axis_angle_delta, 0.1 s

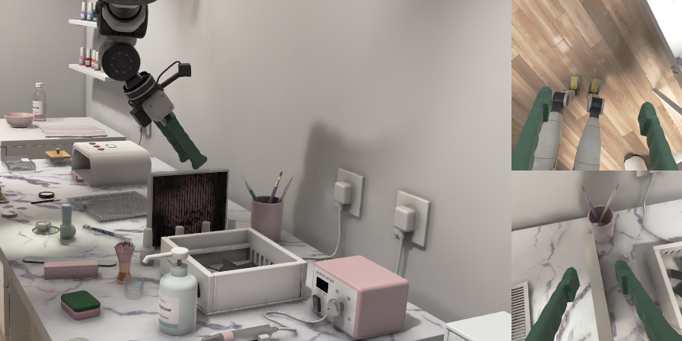R 667 -565 190, 43 -45 -78, -72 -69 1, 54. L 348 -66 230, 0 0 -100, 0 -100 0, 124. Camera -676 -1079 490, 94 26 -22, 28 -96 6

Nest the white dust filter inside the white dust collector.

right position: 0.4 0.1 -1.6; rotation: 0.34 0.08 0.94 1.6; gripper: 4.4
left position: 0.0 0.0 0.0
